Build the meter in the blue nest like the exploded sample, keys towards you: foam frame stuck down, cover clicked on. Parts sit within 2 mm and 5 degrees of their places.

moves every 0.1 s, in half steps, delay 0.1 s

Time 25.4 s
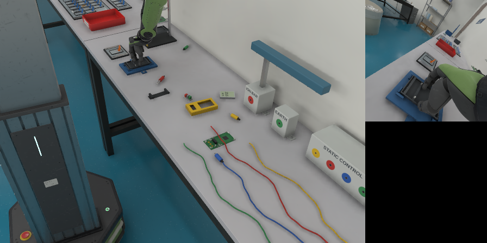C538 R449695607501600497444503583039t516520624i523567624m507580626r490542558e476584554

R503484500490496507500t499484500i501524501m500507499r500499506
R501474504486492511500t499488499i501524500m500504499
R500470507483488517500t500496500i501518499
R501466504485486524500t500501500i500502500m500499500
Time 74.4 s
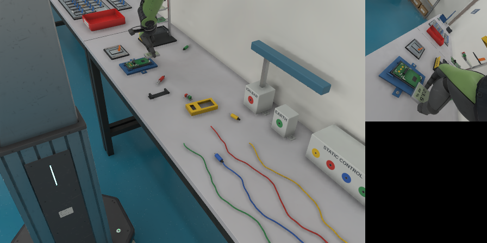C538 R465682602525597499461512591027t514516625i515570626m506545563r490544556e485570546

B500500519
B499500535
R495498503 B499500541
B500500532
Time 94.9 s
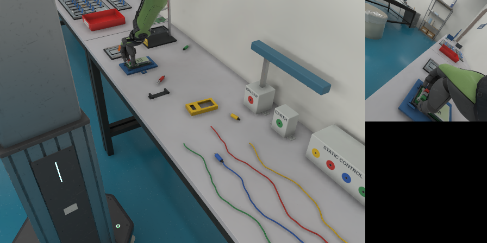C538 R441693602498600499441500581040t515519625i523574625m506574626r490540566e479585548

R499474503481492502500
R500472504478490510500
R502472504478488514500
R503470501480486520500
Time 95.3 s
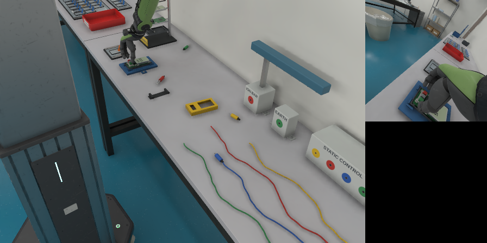C538 R441687602496599485436509577040t515519625i523574625m506574626r490540566e476575559

R503474501486488519500
R503484501
R500496500
hold
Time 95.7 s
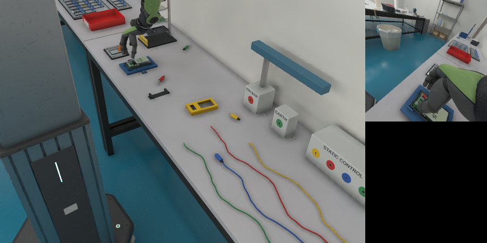C538 R441683602487596477431508572040t515519625i523574625m506574626r490540566e475574560

hold
hold
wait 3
R497494499
R497484499e498484501
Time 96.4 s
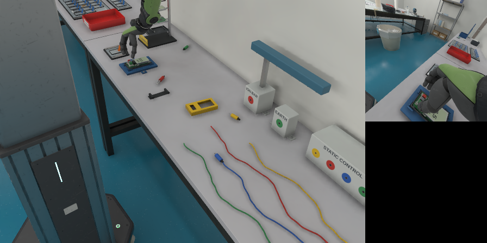C538 R441683602487596477431508572040t515519625i523574625m506574626r490540566e475574560

R500476500e498476501
R500476500e500476500
hold
hold
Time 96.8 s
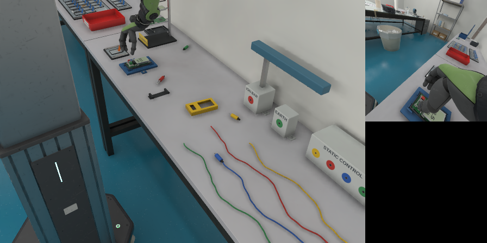C538 R441679602487597477431508572040t515519625i523574625m506574626r490540566e475570560

hold
hold
hold
R492504512504514498500t500506499i500496500m500494499
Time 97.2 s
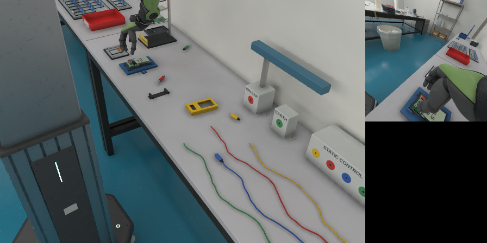C538 R441679602487596477431508572040t515519625i523574625m506574626r490540566e475570560

R485508526510528498500t500512499i500489500m500489499
R480508530513536499500t500505499i500499500m500498499
R482508530513536499500t500501500i500499500m500498500
R482506530512534497500t500502500i500496500m500496500
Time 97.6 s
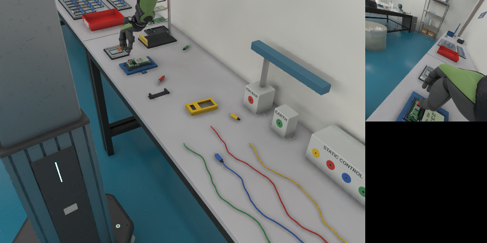C538 R437681608484598488449503586027t515526624i523570625m506568625r490540566e477574556

R482506530512534497500t500502500i500496500m500496500
R483504527512534497500t500503500i500495500m500496500
R484502524513536499500t500499500i500499500m501500500
R486500523513536499500t500505499i500497499m500498499r500500499
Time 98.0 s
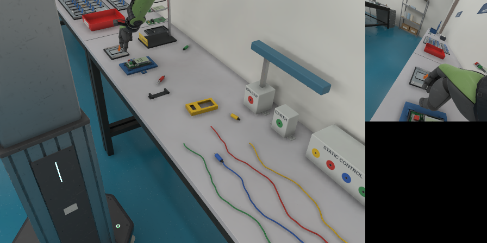C538 R434681614485599500473496596020t515528624i523564625m506563625r490540566e478581551

R486500523512534497500t500502500i500499500m500499500r500500501
R488500523510534498500t500502500i500499500m500499500r500501500
R487500521510536498500t501506498i500496499m500497499r500501498
R487500521508536499500t500500501i500499500m500500501r500500501
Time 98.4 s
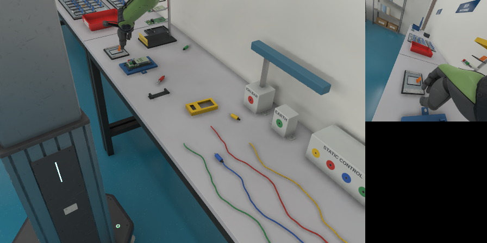C538 R432681619488599511498488599015t515532623i523562625m506562624r490541565e476592545

R487500521505536498500t500504499i500498499m500498499r500500499
R489500524505536498500t499498501i500501501m500501501r500499501
R488500527503536497500t500498501i500502501m500502501
R486500528501536497500m500502501r500500501
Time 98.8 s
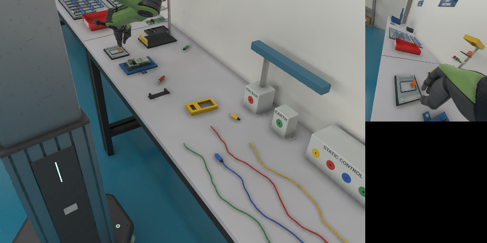C538 R430681624493598517525485596014t515532624i523562625m506562625r490540566e470606541

R487500530499536498500
R489498529496536500500
R490498528494536501500
R491498530494536501500
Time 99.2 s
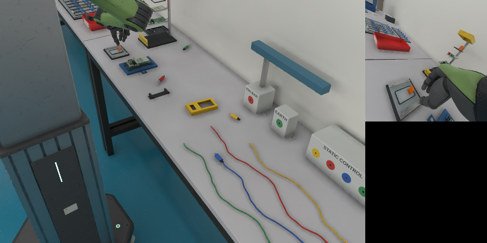C538 R427682630498599516549487586017t515531625i523563626m506563625r490540566e459618543

R491498530491536500500
R490498528489536500500
R490498526487534501500
R491498526488534503500
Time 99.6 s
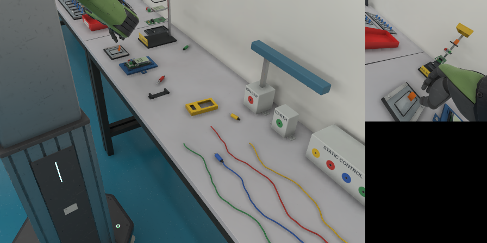C538 R425682636500600508570494571017t515531625i523563626m506563625r490540566e445624550

R493498525486534504500
R493498523486534504500
R494498520486530504500
R496498511492518501500
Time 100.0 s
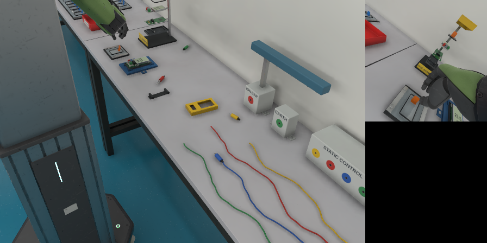C538 R423682641498600498585503552017t515531625i523563626m506563625r490540566e433625560

R499498503
R502498499500502500500
R502498499
R500504500
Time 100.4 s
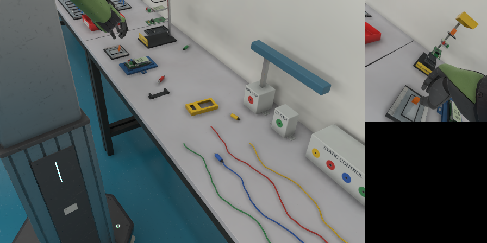C538 R423681641498600497587504549017t515531625i523563626m506563625r490540566e431624561

R501528497499500503500
R505552496498500505500
R505554496
R504540498500500504500
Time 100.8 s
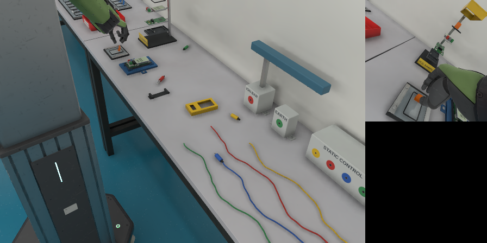C538 R424690640495600496587506549017t515531625i523563626m506563625r490540566e429626561

R500532500500500504500
R500526500
R500514500
hold
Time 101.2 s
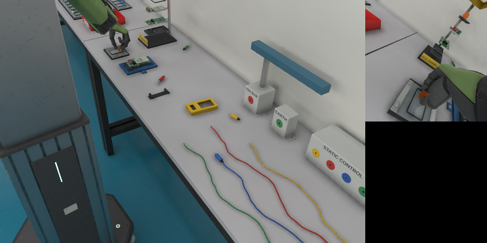C538 R424695640493600495587508549017t515531625i523563626m506563625r490540566e428626561

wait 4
R502498499
hold
hold
hold
Rt500506500i500494500m500495500
hold
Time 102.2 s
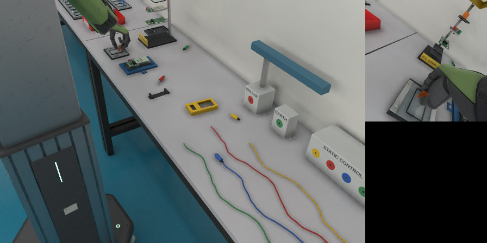C538 R424695640493600496587508549016t515531625i523562626m506563625r490540566e428626561

Rt500506500i500494500m500495500
Rt500506500i500494500m500495500
Rt500505500i500494500m500495500
Rt500505500m500494500
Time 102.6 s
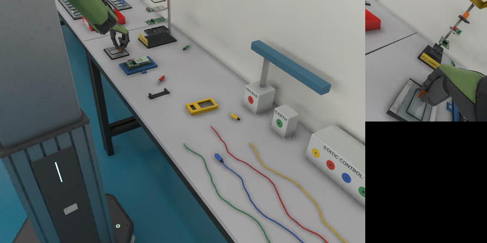C538 R424695640493600496587508549001t515539625i524555626m506556626r490540566e428626561

Rt500504499i500497499m500499499
R498500501t500509496i499495497m500497497r500500498
Rt501514494i498493496m499495496r500500497
Rt501514494i498493497r500500497
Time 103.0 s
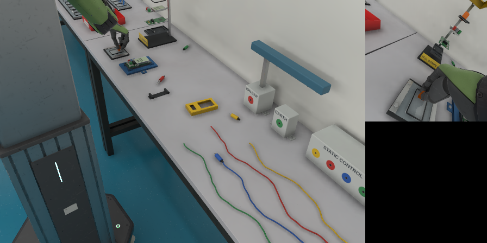C538 R424695640493600496587508549000t515541624i524552625m506554625r490540565e428626561

Rr500500497
R500494500t502513495m500494497r500500497
R500482500r500500497e500482500
R500466500r500500497e500466500
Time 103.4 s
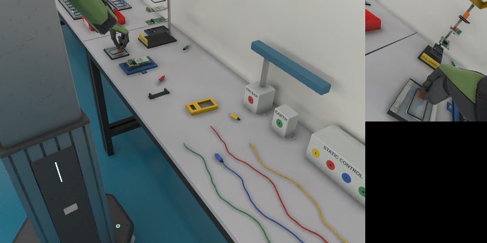C538 R424694641493600496587508549000t515542624i524553625m506554625r490541561e428625561

R500454500e502456499
R501456497r500501497e502458499
R501466497e500462500
Re498480501
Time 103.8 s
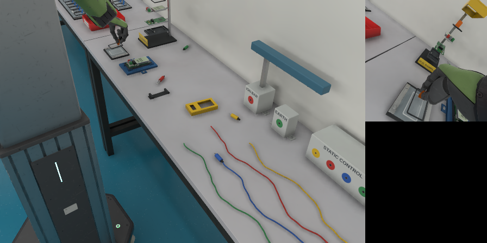C538 R424685640493600496587508549000t515542624i524553625m506554625r490541558e428616561

Rr500501499
hold
hold
hold
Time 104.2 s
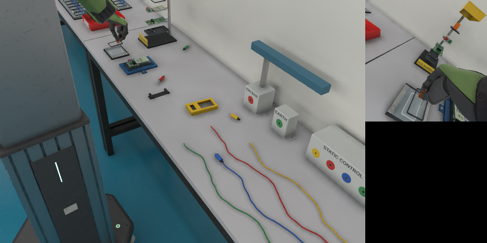C538 R424685640493600496587508549000t515542624i524553625m506554625r490542556e428616561

R500498500 B499500499
B493500490
B481500473
R505498498 B468501456
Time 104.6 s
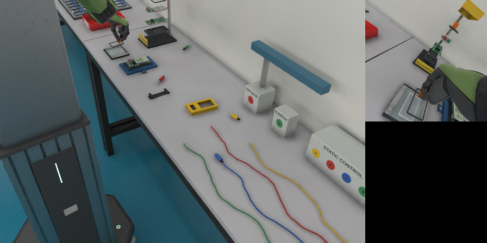C538 R430685637493600495588508547000t515542624i524553625m506554625r490542556e432616556

B461502446
R507496492 B463502449
B472501463
B486500483
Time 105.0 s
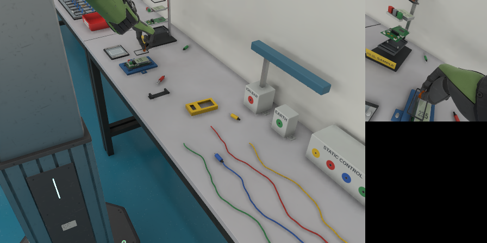C538 R463684614492600498594508534000t515542624i524553625m506554625r490542556e451616536

R488502510
hold
hold
R504498495
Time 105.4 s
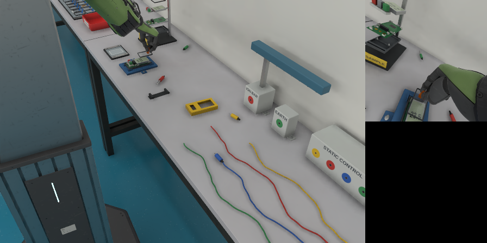C538 R462685615492600497594508533000t515542624i524553625m506554625r490542556e452616535

hold
hold
hold
hold
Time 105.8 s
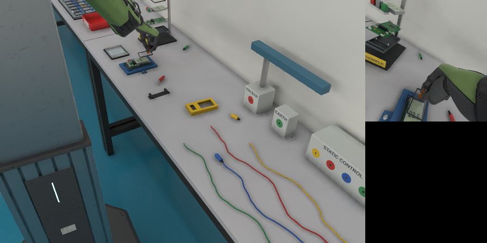C538 R462684614492600497594508533000t515542624i524553625m506554625r490542556e452616535

hold
hold
R482488488501486497500
R467478479501474497500
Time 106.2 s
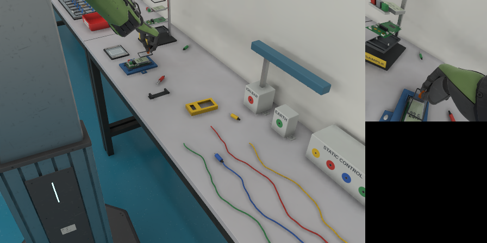C538 R461683613493600497593508537000t515542624i524553625m506554625r490542556e453616533

R473482482501480497500
hold
hold
hold
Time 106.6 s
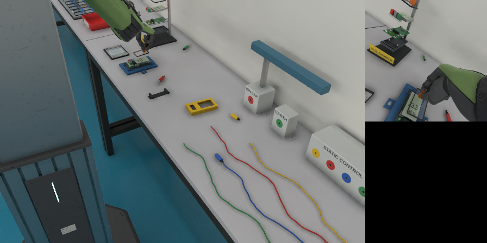C538 R458681611494600497589506545000t515542624i524553625m506554625r490542556e455617529

hold
hold
R499500498
R497500499
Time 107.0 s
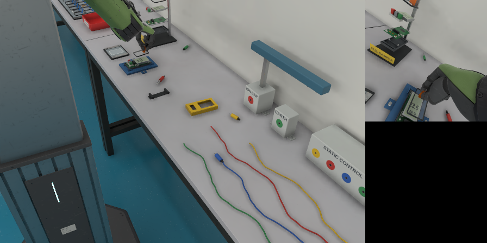C538 R458681611494600497589507545000t515542624i524553625m506554625r490542556e455617529

hold
Rt503513496i498492497r500501499
hold
hold
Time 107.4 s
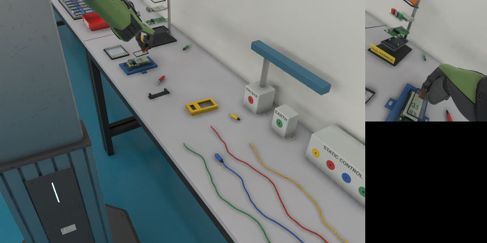C538 R457681611494600496589507545000t515541624i524552625m506554625r490543555e455617529

R500504500
R500518500e500518500
R500534500e502536499
R500542500e502546499
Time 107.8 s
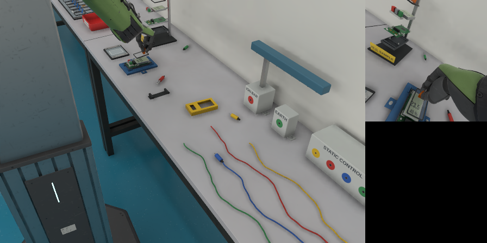C538 R458685611494600496589507545000t516542624i524552625m506554625r490543555e455621529

R498538501e500540500
R498528501e500530500
R499512498e500512500
hold
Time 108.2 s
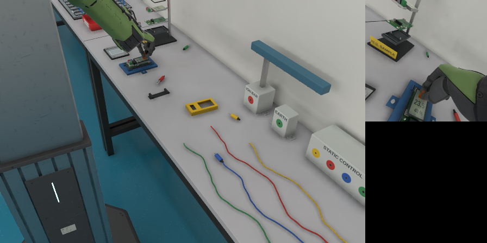C538 R457690611494600497589506545000t515542624i524552625m506554625r490543555e455627530

hold
hold
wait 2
R501504497
R501500497e499492498
